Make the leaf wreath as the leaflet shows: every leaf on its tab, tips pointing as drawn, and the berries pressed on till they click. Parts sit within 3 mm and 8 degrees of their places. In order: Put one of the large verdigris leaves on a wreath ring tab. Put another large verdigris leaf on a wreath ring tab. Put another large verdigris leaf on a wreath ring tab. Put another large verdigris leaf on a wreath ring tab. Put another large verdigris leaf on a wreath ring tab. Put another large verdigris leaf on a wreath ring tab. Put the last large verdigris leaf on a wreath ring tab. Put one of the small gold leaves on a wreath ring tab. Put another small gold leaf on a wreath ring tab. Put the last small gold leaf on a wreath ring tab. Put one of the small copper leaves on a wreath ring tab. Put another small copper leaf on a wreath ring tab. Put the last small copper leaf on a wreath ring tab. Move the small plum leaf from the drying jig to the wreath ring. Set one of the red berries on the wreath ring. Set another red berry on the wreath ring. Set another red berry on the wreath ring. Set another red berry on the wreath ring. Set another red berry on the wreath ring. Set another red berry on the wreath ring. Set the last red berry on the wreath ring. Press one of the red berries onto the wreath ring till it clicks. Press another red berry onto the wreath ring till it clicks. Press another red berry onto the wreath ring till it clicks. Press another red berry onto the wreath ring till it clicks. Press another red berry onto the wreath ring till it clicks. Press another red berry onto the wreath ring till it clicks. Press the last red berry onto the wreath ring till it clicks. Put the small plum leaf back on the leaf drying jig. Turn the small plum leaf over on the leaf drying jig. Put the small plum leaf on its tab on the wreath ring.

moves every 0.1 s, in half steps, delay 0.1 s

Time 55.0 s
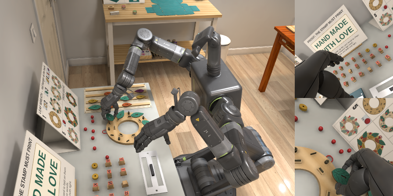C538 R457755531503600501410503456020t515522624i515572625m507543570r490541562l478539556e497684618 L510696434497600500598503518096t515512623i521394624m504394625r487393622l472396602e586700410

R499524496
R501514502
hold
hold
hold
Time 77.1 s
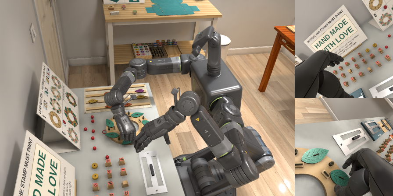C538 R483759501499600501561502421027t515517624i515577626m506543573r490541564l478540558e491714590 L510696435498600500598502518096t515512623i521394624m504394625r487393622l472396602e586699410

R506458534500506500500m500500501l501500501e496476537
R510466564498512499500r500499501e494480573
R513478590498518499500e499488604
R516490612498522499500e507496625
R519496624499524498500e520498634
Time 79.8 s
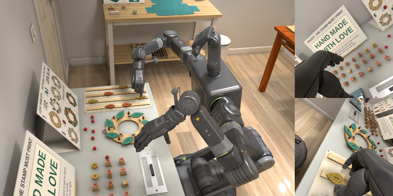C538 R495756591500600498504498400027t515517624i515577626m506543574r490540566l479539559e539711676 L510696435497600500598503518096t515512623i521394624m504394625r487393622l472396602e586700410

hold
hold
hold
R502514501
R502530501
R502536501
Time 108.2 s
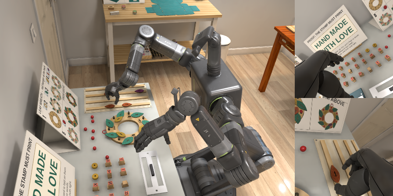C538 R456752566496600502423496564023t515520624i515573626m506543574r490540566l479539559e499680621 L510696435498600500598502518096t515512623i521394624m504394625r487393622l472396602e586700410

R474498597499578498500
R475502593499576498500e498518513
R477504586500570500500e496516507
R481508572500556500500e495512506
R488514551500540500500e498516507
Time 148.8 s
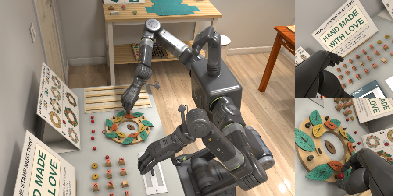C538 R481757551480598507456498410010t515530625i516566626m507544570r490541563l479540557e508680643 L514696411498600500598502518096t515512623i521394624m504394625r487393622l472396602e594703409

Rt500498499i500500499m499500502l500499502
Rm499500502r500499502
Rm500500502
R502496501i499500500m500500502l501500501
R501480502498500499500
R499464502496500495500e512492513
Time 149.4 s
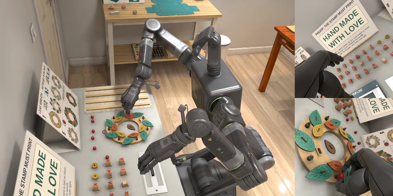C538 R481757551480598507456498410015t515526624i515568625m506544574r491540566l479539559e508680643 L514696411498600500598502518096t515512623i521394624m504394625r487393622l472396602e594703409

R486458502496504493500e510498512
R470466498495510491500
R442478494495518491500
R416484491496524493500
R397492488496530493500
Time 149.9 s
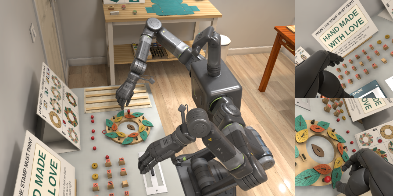C538 R473749550487599505448498414015t515526624i515568625m506543574r491540566l479539560e509679643 L514696411497600500598503518096t515512623i521394624m504394625r487393622l472396602e594703409

R384496488494534493500e469504449
R380498487494536493500e467506443
R380498489493536496500e465512437
R388504488493534496500e466522441
R400512491493530498500e469524442
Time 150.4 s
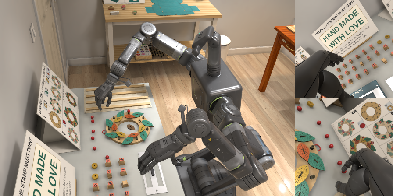C538 R445749546495600503426498433015t515526624i515568625m506543574r491540566l479539560e502680631 L514696411498600500598502518096t515512623i521394624m504394625r487393622l472396602e594703409

R423520493493522498500
R451528497493514498500
R477530500
R494528502498504501500
R501516502
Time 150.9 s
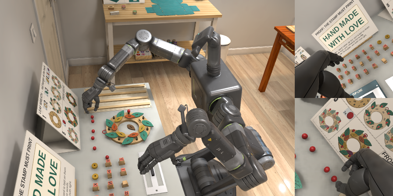C538 R431755544498600499417498444015t515526624i515568625m506543574r491540566l479539560e496687622 L514696411498600500598502518096t515512623i521394624m504394625r487393622l472396602e594703409

R503508503
hold
hold
R502514501
R502530499
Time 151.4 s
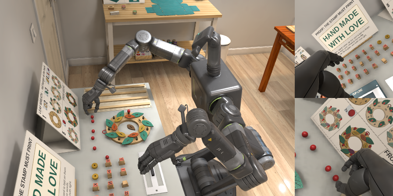C538 R431757544498600499417497444015t515526624i515568625m506543574r491540566l479539560e496688621 L514696411497600500598503518096t515512623i521394624m504394625r487393622l472396602e594703409

R502538499
R501528502
R503516503
hold
hold
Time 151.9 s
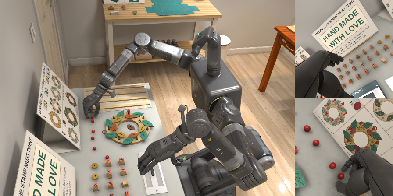C538 R431764544498600499417497444015t515526624i515568625m506543574r491540566l479539560e495691621 L514696411498600500598502518096t515512623i521394624m504394625r487393622l472396602e594703409

R501498502
hold
Rt500504500i500495500
hold
Rt500504500i501495500
Rt500503500i501495500
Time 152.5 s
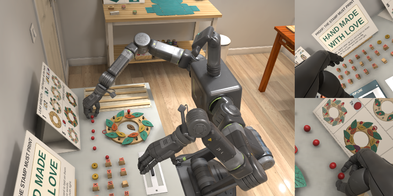C538 R431764544498600499417497444010t515529624i515565625m506543574r491540566l479539560e495692621 L514696411498600500598502518096t515512623i521394624m504394625r487393622l472396602e594703409

Rt500503500i501495500
Rt500503500i500495500
Rt499500500i500499500
Rt500502499i500497498m500500498r500500498l500500499
R502484501t500503499m500500497l500500498e501490496
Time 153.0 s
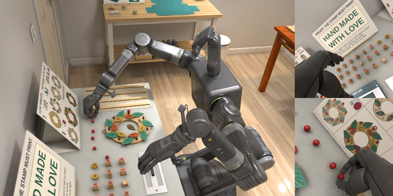C538 R431764544498600499417497444006t515531624i516560626m506544574r491540566l479539560e495692621 L514696411497600500598502518096t515512623i521394624m504394625r487393622l472396602e594703409

R502460501t500505499i500496499m500500497r500500497l500500497e507478502
R511436501m500500497e510468507
R525430499t501505499r499501498l500501498e513462511
R551440498t501504499m500500498e519456515
R581458493e524456524
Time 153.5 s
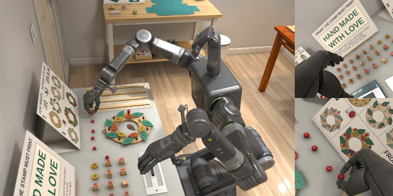C538 R433754544497600499417497444005t515531624i516560625m506544570r490540563l479540556e497686622 L514696411498600500598502518096t515512623i521394624m504394625r487393622l472396602e594703409

R604480491e523460522
R612496491e521468521
R597508491499498498500e514480513
R573516494
R541520497
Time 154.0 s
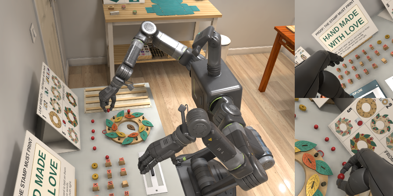C538 R456750542497600498417497444005t515531624i516560625m506544569r490541562l479540556e502677627 L515696411497600500598503518096t515512623i521394624m504394625r487393622l472396602e594703409

R516518499
R507514502
hold
hold
hold
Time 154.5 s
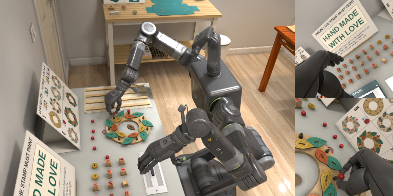C538 R461754541498600498417498444005t515531624i516560625m506544569r490541562l479540556e502678628 L514696411497600500598503518096t515512623i521394624m504394625r487393622l472396602e594703409

R500500500
R499502498
R499506498
R500508500
R501512502
R501512504
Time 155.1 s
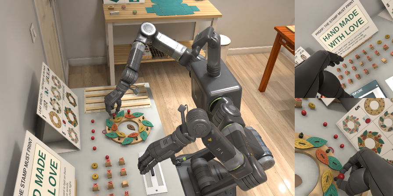C538 R461755540498600499417498444005t515531624i516560625m506544569r490541562l479540556e501679627 L514696411497600500598502518096t515512623i521394624m504394625r487393622l472396602e594703409

hold
hold
R502498501
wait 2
Rt500502500i500498500
Rt500499500i500499500
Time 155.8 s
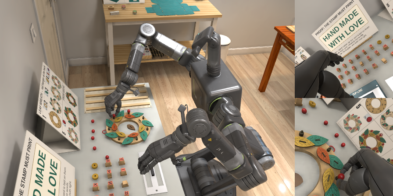C538 R461757541498600498417498444005t515531624i516560625m506544569r490541562l479540556e501680627 L514696411497600500598503518096t515512623i521394624m504394625r487393622l472396602e594703409

Ri500501500
Rt500498500i500502500
Rt500498500i500503500
Rt500497500i499503500
Rt500496500i499506500m500500502r500500502l500500501
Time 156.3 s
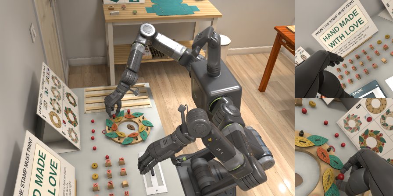C538 R461757541498600498417498444009t515529624i516562626m506544569r490541562l479540556e501680627 L514696411497600500598502518096t515512623i521394624m504394625r487393622l472396602e594703409

Rt500498500m500499503l500500502
Rm500499503r500500502
Rm500500502r500500502
Rm500500502l500500501
Rr500500502
R501488502m500500501l500499501
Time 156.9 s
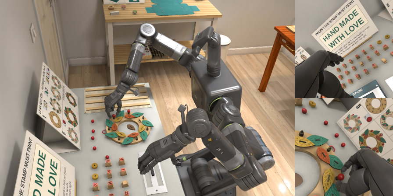C538 R461757541498600498417498444014t515526624i515568626m506543573r490540565l478540558e501680627 L514696411497600500598502518096t515512623i521394624m504394625r487393622l472396602e594703409

R501472502
R494460500500498500500l501499501
R481462499500494500500e507480496
R455472494500488500500
R424482491500480500500
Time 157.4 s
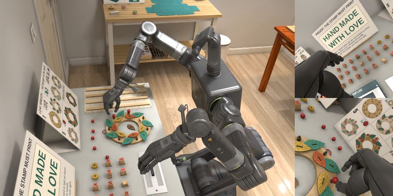C538 R458751540498600499419498441014t515526624i515568626m506543574r490540566l479539560e502677627 L514696411497600500598503518096t515512623i521394624m504394625r487393622l472396602e594703409

R407494487500476500500
R400504485498472501500
R413514488499476502500
R435524492499482502500
R463528496501490502500
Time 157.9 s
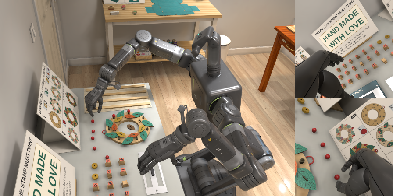C538 R436752536499600498432498427014t515526624i515568626m506543574r490540566l479539560e496687621 L514696411498600500598502518096t515512623i521394624m504394625r487393622l472396602e594703409

R485530500e492522486
R499522502e496510493
Re499502498
hold
hold
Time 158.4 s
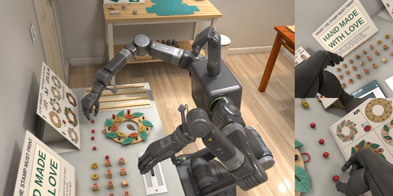C538 R433757536499600498434498425014t515526624i515568626m506543574r490540566l479539560e494693618 L514696411497600500598503518096t515512623i521394624m504394625r487393622l472396602e594703409

R502500501
R502502501
R502514501
R502528501
R502534501498498501500
R501528502
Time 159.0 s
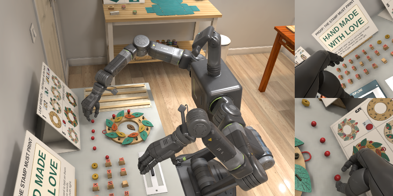C538 R433760536499600498434498425014t515526624i515568626m506543574r490540566l479539560e494694617 L514696411497600500598502518096t515512623i521394624m504394625r487393622l472396602e594703409

R501516502
hold
hold
hold
Rt500505500i501493500
hold
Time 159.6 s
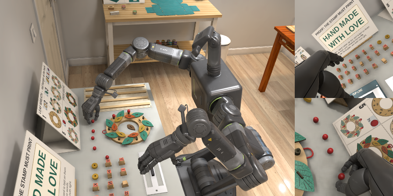C538 R433764536498600498435497424014t515526624i515568626m506543574r490540566l479539560e493697618 L514696411497600500598503518096t515512623i521394624m504394625r487393622l472396602e594703409

Rt500505500i501493499
Rt500504500i500493499
Rt500504500i500494500
Rt500503499i500496499m500500499r500500499l500500499
R502484501m500500497r500500497l500500498
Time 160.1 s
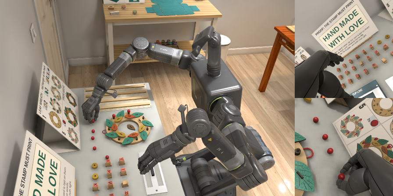C538 R433764536498600498435497424005t515531625i515560626m506543574r490540566l479539560e493697617 L514696411497600500598502518096t515512623i521394624m504394625r487393622l472396602e594703409

R502460501l500500498e504476499
R509436504500498500500t501504499m500500497r500500497l500501498
R524430505502492499500
R550440506500484500500
R578458511500472500500
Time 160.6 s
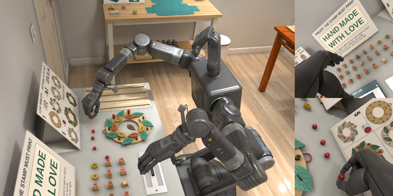C538 R435755536499600498436498423005t515531624i516559626m507544570r490540563l478540557e494691619 L514696411498600500598502518096t515512623i521394624m504394625r487393622l472396602e594703409

R603478512500464500500e520490555
R622490513500458500500e523492558
R631496512500454500500e522500554
R635500513499452498500e522508554
R635498513499452498500e520512546
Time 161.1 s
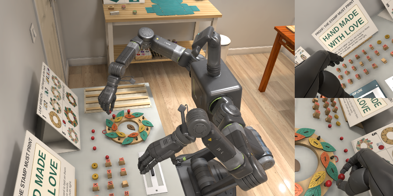C538 R459749538498600498462497408005t515531624i516559626m507544570r490540562l478540556e500688633 L514696411498600500598502518096t515512623i521394624m504394625r487393622l472396602e594703409

R637500515499452498500e517512539
R629502515501454498500e515510531 Le501498502
R620508513501456498500e510510522
R596510510499464498500t500504499m500500499r500501499l501500499e506510515
R571520507499474498500
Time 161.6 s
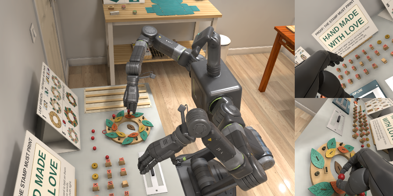C538 R491749541499600498500498400005t515531624i516559626m507544570r490540562l478540556e504690642 L514696411497600500598503518096t515512623i521394624m504394625r487393622l472396602e594703409

R541520505499486498500
R518520503
R505516503
hold
R502500501
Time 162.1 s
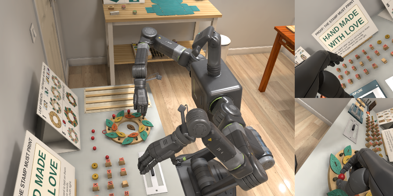C538 R501754542500600498512498401005t515531624i516559626m507544569r490541562l479540556e504693643 L514696411498600500598502518096t515512623i521394624m504394625r487393622l472396602e594703409

hold
hold
R503500503
R503502503
R503506503
R502508501
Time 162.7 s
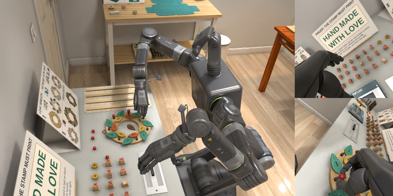C538 R501755542500600498512497401005t515531624i516559626m507544569r490541562l479540556e504693643 L514696411497600500598503518096t515512623i521394624m504394625r487393622l472396602e594703409

R501510502
R501510502
R501508504
hold
hold
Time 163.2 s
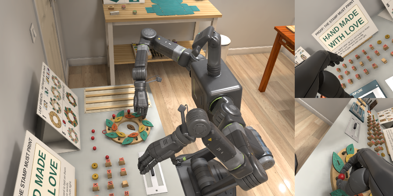C538 R501758542501600497512497401005t515531624i516559626m507544569r490541562l479540556e504695643 L514696411498600500598502518096t515512623i521394624m504394625r487393622l472396602e594703409

hold
Rt500502500i500499500
Rt501500500i500499500
Rt500499500i500501500
Rt500498500i500502500
